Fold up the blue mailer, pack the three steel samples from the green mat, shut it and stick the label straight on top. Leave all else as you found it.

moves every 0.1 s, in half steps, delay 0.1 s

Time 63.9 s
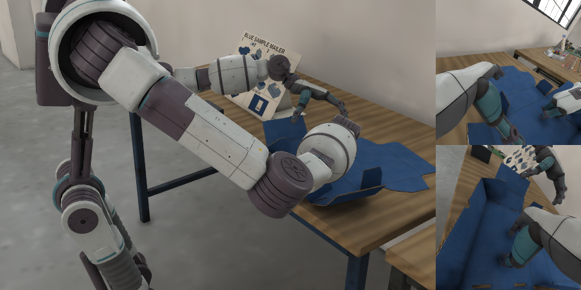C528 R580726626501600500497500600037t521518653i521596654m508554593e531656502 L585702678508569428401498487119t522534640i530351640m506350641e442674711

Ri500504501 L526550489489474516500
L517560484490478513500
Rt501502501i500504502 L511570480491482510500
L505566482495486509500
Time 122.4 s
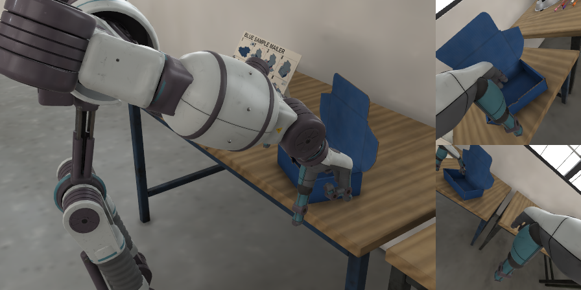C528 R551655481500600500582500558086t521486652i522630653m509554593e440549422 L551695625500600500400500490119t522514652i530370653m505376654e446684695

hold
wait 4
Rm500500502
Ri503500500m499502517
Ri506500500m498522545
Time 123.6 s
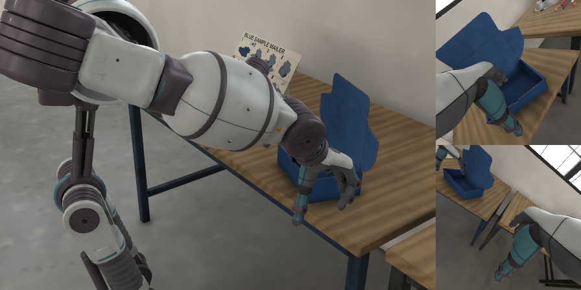C528 R551655481500600500582500558112t521486652i529630653m506607653e440549422 L551695625500600500400500490119t522514652i530370653m505370655e446684695

Rm500510499
hold
Rm500504500
hold
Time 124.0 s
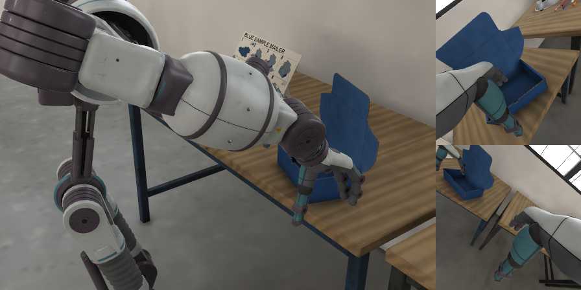C528 R551655481500600500582500558119t521486651i530630653m506629654e440549422 L551695625500600500400500490119t522514652i530370653m505370655e446684695

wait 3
B502503505
B507510515
B513518527
B518525538
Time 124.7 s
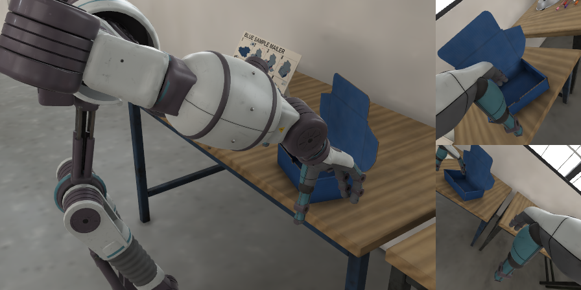C528 R552656484500600501581499559119t521486651i530630653m506631655e443549424 L550694629500600500401500489119t522514652i530370653m505370655e445684698

B522530546
B524533550
B524534550
B522532547
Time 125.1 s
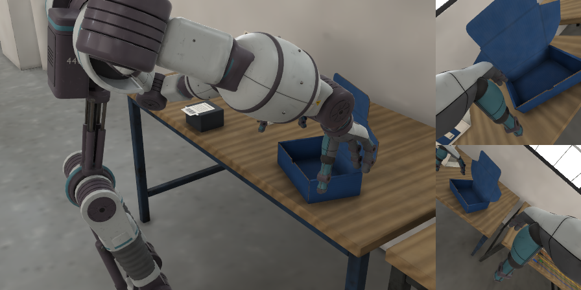C528 R569656518500600500572500569119t521486651i530630653m506631655e467549442 L548695660500600500403500476119t522514652i530370653m505370655e434684714

B519528542
B515521533
B510514522
hold
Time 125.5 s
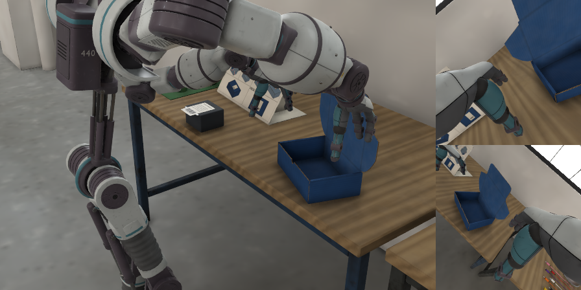C528 R579655552500600499563501577119t521486651i530630653m506631655e488549464 L541695691500600499407500464119t522514652i530370653m505370655e421684730

hold
hold
hold
hold
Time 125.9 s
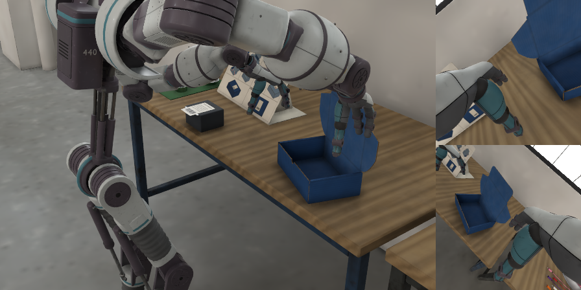C528 R580655554500600500562500578119t521486651i530630653m506631655e490549467 L540694693500600500407500463119t522514652i530370653m505370655e420684731

L501502506
hold
hold
hold
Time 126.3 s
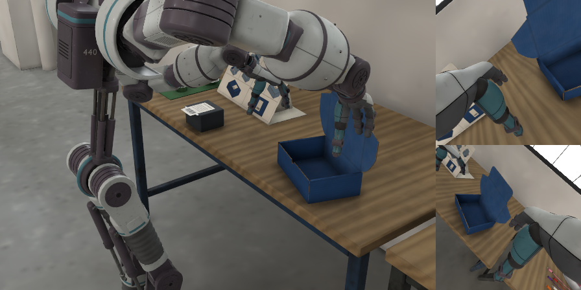C528 R580655555500600500562500578119t521486651i530630653m506631655e490549467 L540695694500600500407500463119t522514652i530370653m505370655e420684731

hold
hold
hold
hold
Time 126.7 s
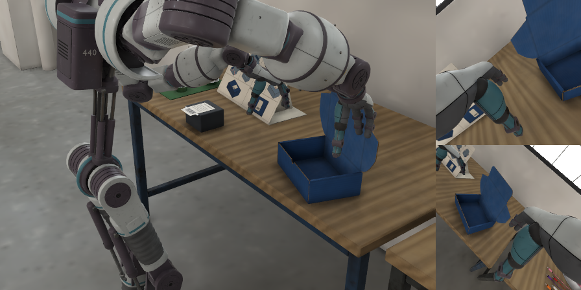C528 R580655555500600500562500578119t521486651i530630653m506631655e490549467 L540694693500600500407500463119t522514652i530370653m505370655e420684731

hold
hold
hold
hold
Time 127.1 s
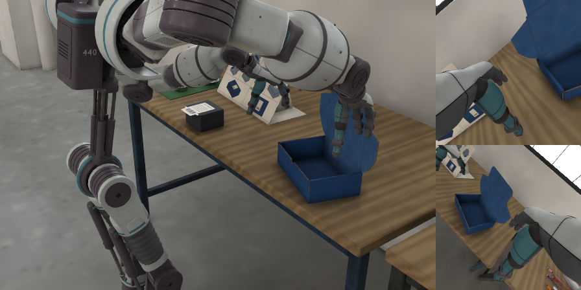C528 R580655555500600500562500578119t521486651i530630653m506631655e490549467 L540694693500600500407500463119t522514652i530370653m505370655e420684731

hold
hold
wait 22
L485482541500496500500t500498501i500502501m500502500
L472464582500492500500
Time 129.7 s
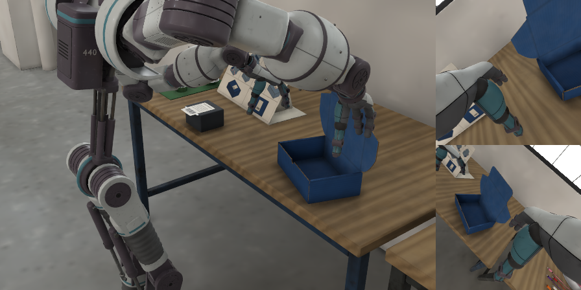C528 R580655555500600500562500578119t521486651i530630653m506631655e490549467 L540694694500600500407500463119t522514652i530370653m505370655e420684731

L464456603500492500500i500502501
L461458602500492500500
L463458601500490500500e454464550
L467458599500490500500
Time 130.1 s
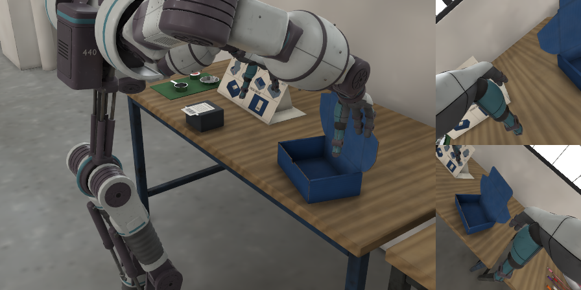C528 R580655555500600500562500578119t521486651i530630653m506631655e490549467 L532685715500600500410500457119t522512652i530372654m505371654e411679740

L467458599501492502500
L464458598501492502500
L465458600500490500500
L465462600500490500500
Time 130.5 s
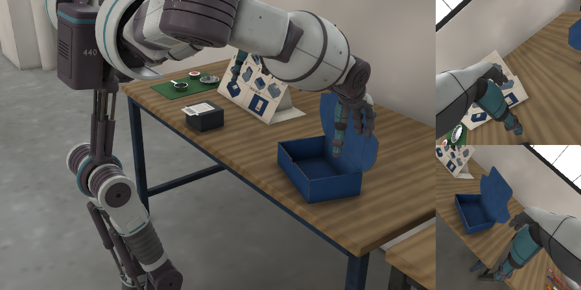C528 R580655555500600500562500578119t521486651i530630653m506631655e490549467 L525676736500600500413500451119t522512652i530372654m505372654e402671749

L463468601500492500500
L463474601500492500500
L464480603502490499500e451462528
L467484595502492499500
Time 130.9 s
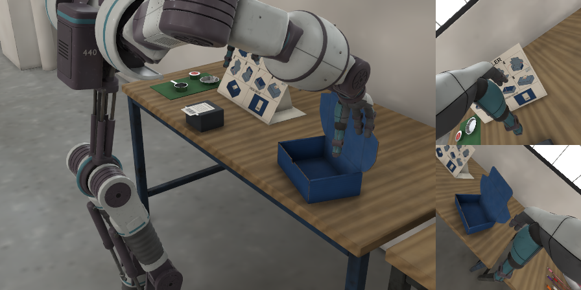C528 R580655555500600500562500578119t521486651i530630653m506631655e490549467 L518670757500600499416500446119t522512652i530372654m505372654e392664756

L479492562501494502500
hold
hold
L501500497502500499500
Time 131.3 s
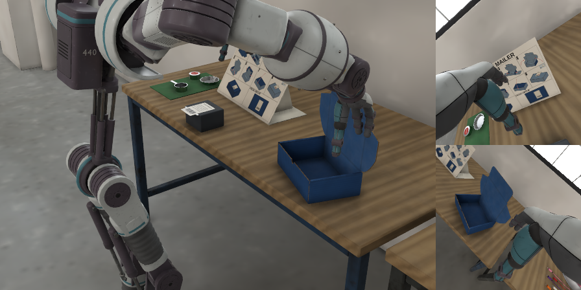C528 R580655555500600500562500578119t521486651i530630653m506631655e490549467 L514669768500600500418499443119t522512652i530372654m505372654e387659759

hold
hold
L500500500
hold
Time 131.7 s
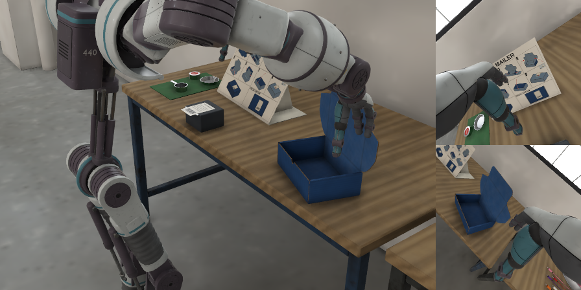C528 R580655555500600500562500578119t521486651i530630653m506631655e490549467 L514669768500600500418500443119t522512652i530372654m505372654e386659759

hold
L503500501
hold
hold
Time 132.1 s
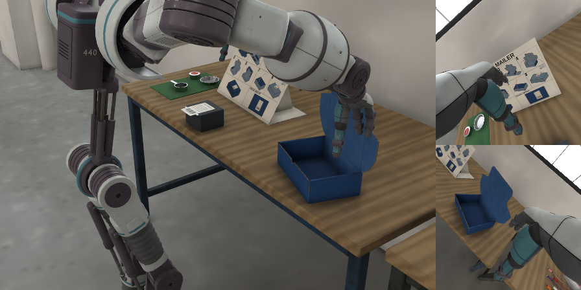C528 R580655555500600500562500578119t521486651i530630653m506631655e490549467 L514669768500600500418500443119t522512652i530372654m505372654e387659759

hold
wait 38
L485498541500498500500
L470494583500494500500
L463492605500492500500
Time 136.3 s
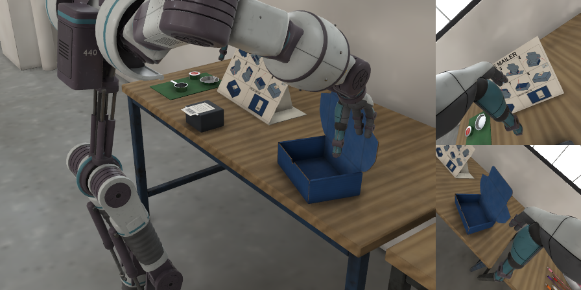C528 R580656555500600500562500578119t521486651i530630653m506631655e490549467 L512668773500600500418500442119t522512652i530372654m505372654e385658759

L462494604500492500500
L464498603500492500500
L465500600500492500500
L465504600500494500500
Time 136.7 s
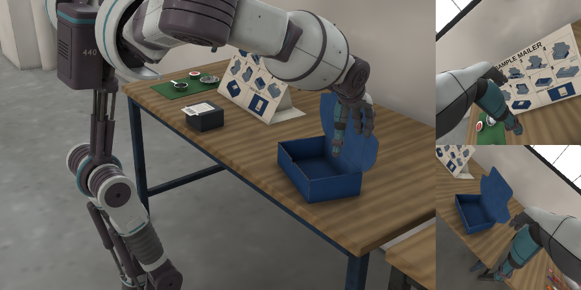C528 R580655555500600500562500578119t521486651i530630653m506631655e490549467 L505667795500600500422500438119t522512652i530372654m505372654e378652762

L465508600502494499500
L465514600502492499500
L465518600502492499500
L466522598502494499500
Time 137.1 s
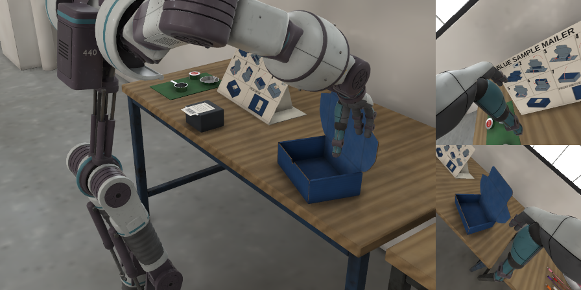C528 R580655555500600500562500578119t521486651i530630653m506631655e490549467 L497670816500600499425500434119t522512652i530372654m505372654e374649763

L468528592502494499500
L471534584500494500500
L474538575502494499500
L478546564503496501500
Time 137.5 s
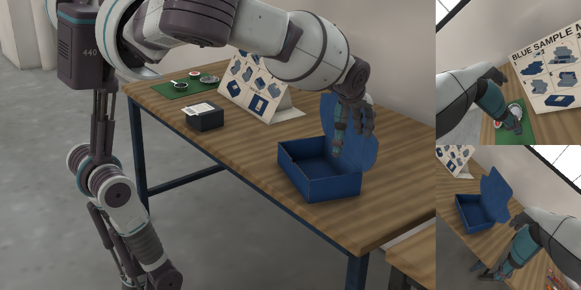C528 R580655555500600500562500578119t521486651i530630653m506631655e490549467 L491676835500600499428499431119t522512652i530372654m505372654e374647764

L482552554503496501500
L487558541
L489566531
L492572523
